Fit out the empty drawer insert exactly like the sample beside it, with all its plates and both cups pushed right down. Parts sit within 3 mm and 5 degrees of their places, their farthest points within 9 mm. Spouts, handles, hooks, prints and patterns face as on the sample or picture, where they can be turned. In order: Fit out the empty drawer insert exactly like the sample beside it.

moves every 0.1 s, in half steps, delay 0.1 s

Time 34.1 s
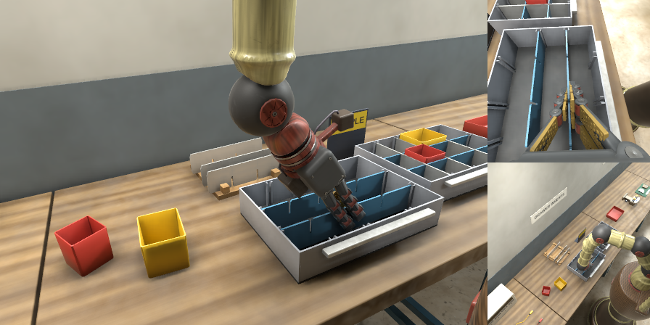C526 R542584366554581524542499409002e518425336

R501496502501500502512
hold
hold
hold
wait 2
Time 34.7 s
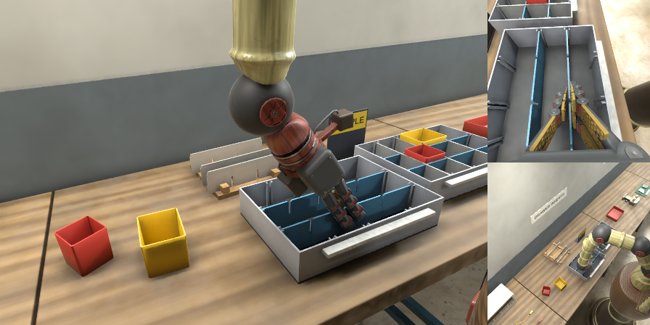C526 R541584366554581524542500409013e518425336

hold
hold
R504482498
R504458498
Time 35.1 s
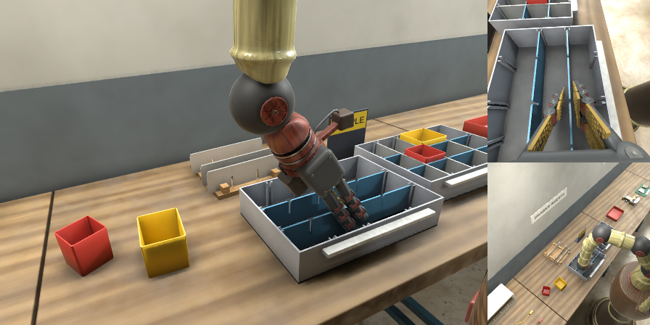C526 R542584366553581524542500409018e518425336

R495430507
R484408517499500503500
R463408537497498504500
R442428561496498506500
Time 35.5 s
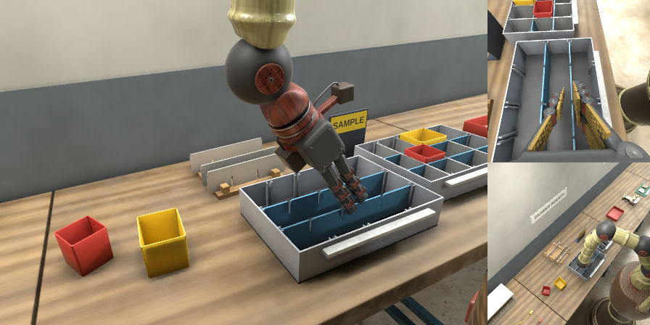C526 R540572367553581524542500409019e522414332

R427456576496498506500
R420478584496498506500
R420490584496498506500
R419494582497498508500
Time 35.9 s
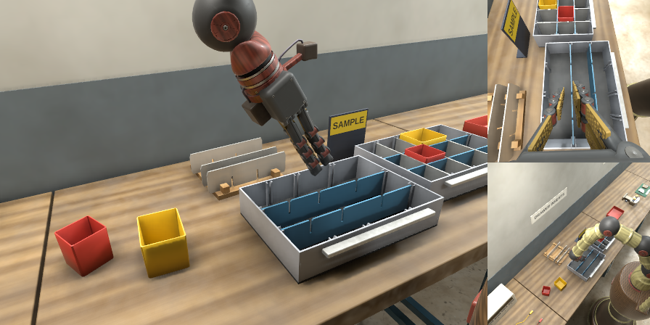C526 R526561381549584523544499410018e524408333

R419496582497496508500
R420500581497496508500
R425506577497496508500
R435510567499498507500
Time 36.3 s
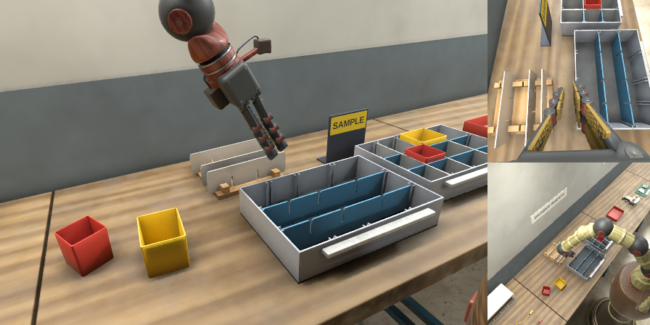C526 R506562400544587521545499411018e518418341

R453514549499498507500
R474516529
R490514512
R499506503
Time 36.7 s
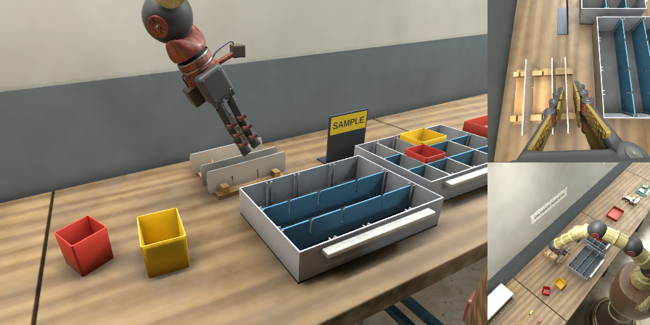C526 R497565409541589520546499411018e516423344

hold
hold
hold
R503516501
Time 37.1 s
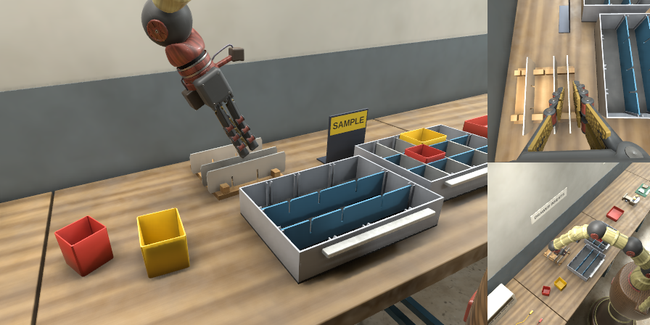C526 R497566409541589521546500411018e516424344

R503534501501500502500
R503544501
R501538502
R502528499
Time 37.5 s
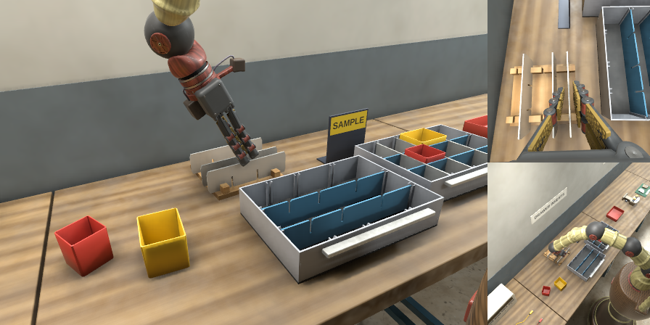C526 R497572410540589521546500411018e515429346

R504516498
R504506498
hold
hold
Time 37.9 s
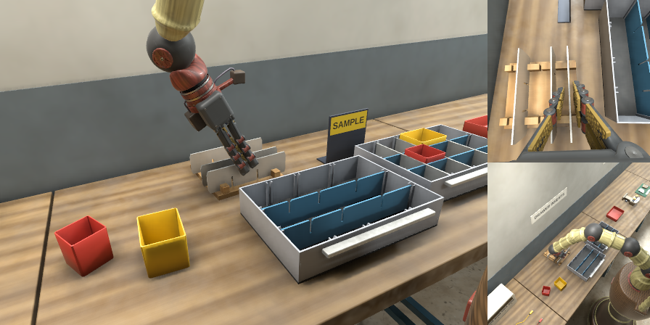C526 R497577410540589521546500411018e514432347

hold
R503496501500500500482
hold
hold
R504496498
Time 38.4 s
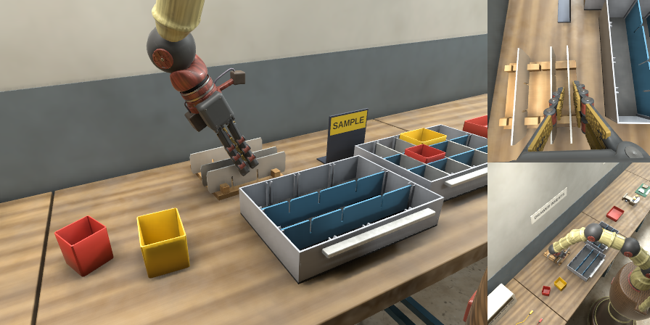C526 R497577410540589521546500411018e514432347

hold
hold
hold
hold
hold
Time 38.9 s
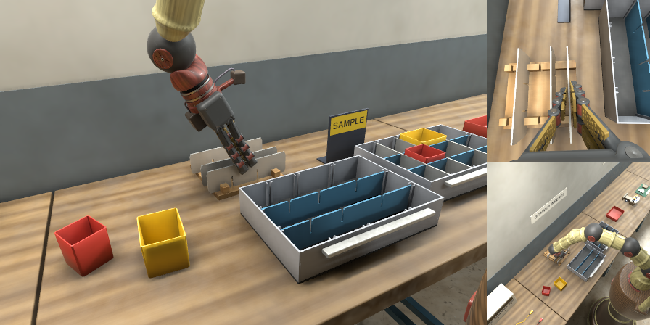C526 R497577410540589521546500411003e514432347

hold
hold
hold
R502484499
R504460498
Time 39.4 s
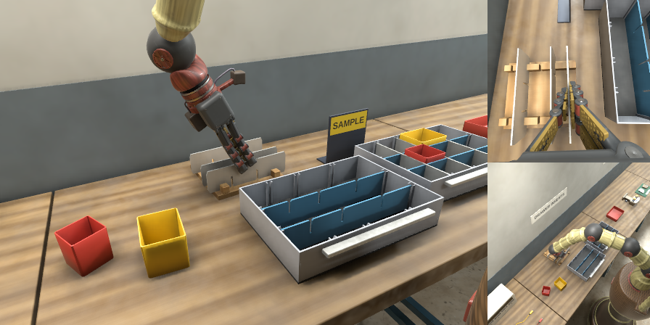C526 R497577410540589521546500411002e514432347

R505430497500496500500
R509408491498492501500
R512414480500482500500
R518440470500472500500
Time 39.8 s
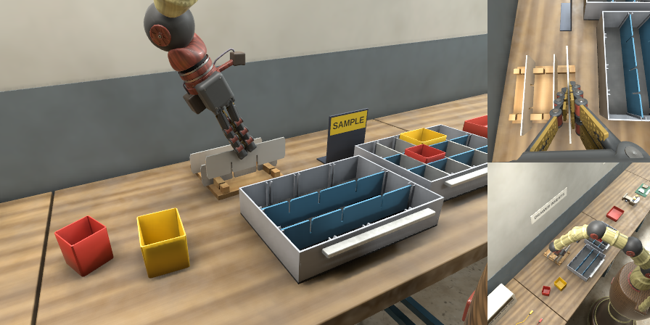C526 R497563409539589523550500413002e518418341

R523472461499464498500
R523488461499462498500
R523496461499464498500
R523496461500464500500
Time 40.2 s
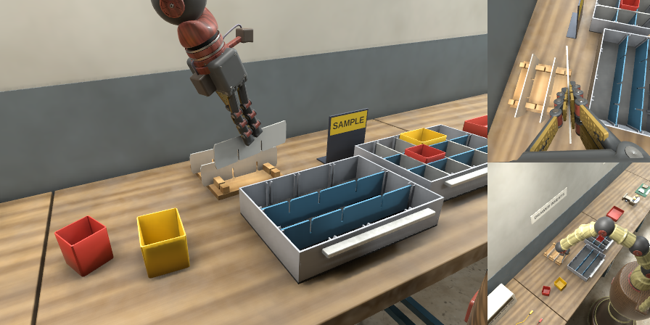C526 R501558401532589532570500429002e522409335

R525496460500462500500
R525496460500462500500
R525496460498462501500
R522496460498464501500
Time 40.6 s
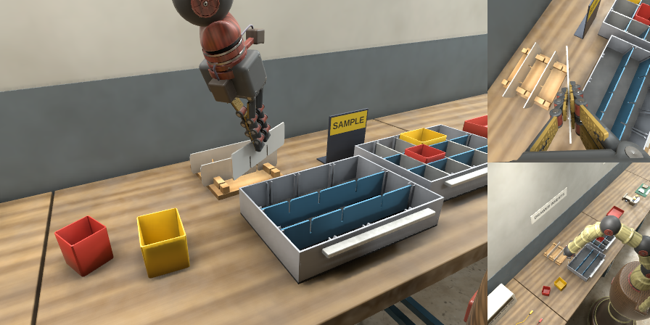C526 R505558394524589538585500447002e526405330

R522496460500464500500
R523498461500462500500
R525498460500462500500
R525496460500462500500
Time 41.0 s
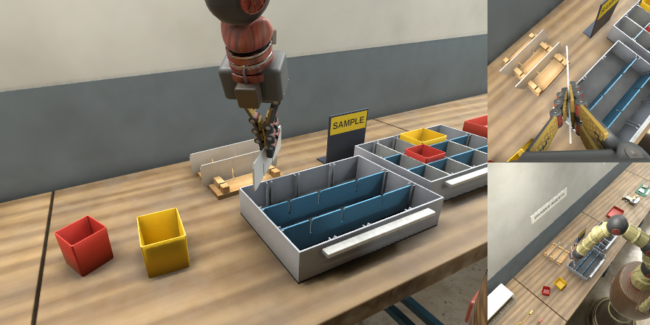C526 R510558385511589543597500475002e534400323

R524496459500462500500
R522496460500462500500
R522498460499462498500
R522496460499462498500
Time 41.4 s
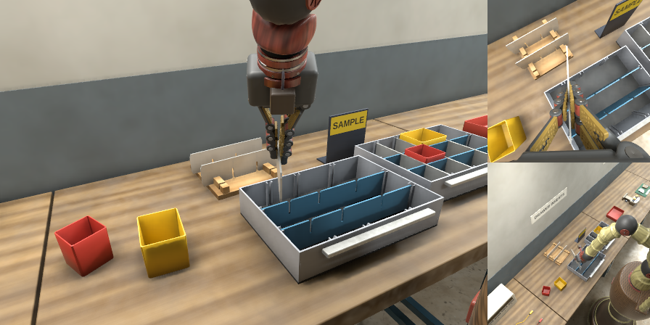C526 R514557378501589545600500498002e540399318

R525498460498462501500
R524500459498462501500
R523504461500466500500
R518510466500470500500e528512481
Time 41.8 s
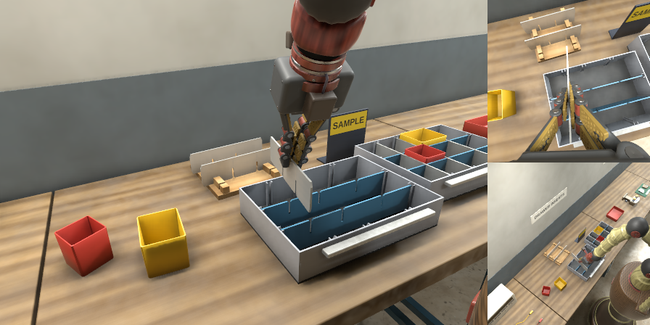C526 R518558370489590543597500525002e552399309

R515516477500476500500
R511522486500486500500
R505518493500494500500
hold
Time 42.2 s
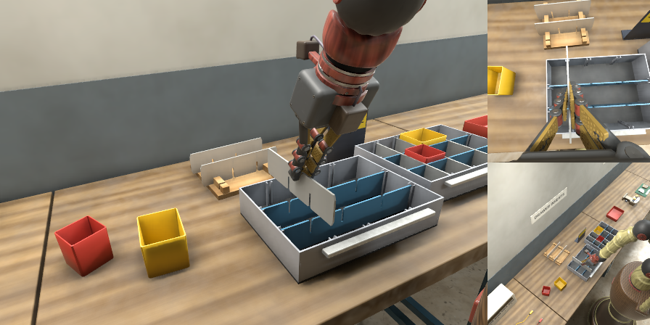C526 R521562364482590541591500541002e558404304

R504498498500498500500
hold
hold
hold
